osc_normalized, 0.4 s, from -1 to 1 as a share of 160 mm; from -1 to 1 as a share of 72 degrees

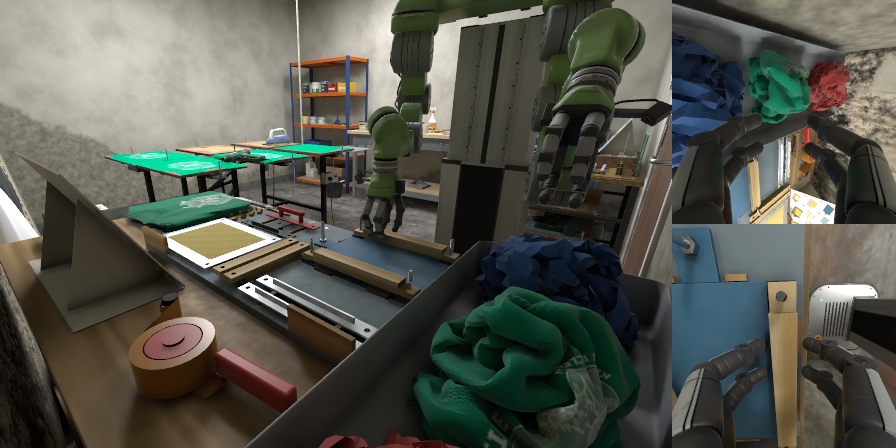R 380 -83 60, 0 0 -100, -100 -1 0, 41, tips 18 -28 146, 18 29 147, -18 29 146, -18 -29 146. L 520 289 253, 64 1 -76, 76 1 64, 49, tips 18 33 146, 18 -32 146, -18 -32 146, -18 33 146. Base. Camera 1051 349 356, -71 -62 -33, -66 75 -1

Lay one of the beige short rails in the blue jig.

[0.158, -0.077, 0.245, 0.000, 0.000, -0.131, 0.50, -0.003, 0.036, -0.001, 0.000, -0.048, -0.007, 0.000, -0.045, -0.007, 0.000, 0.052, -0.001, 0.000, 0.000, 0.000, 0.000, 0.000, 0.000, 0.22, 0.000, 0.000, 0.000, 0.000, 0.000, 0.000, 0.000, 0.000, 0.000, 0.000, 0.000, 0.000, 0.000, 0.000, 0.000]
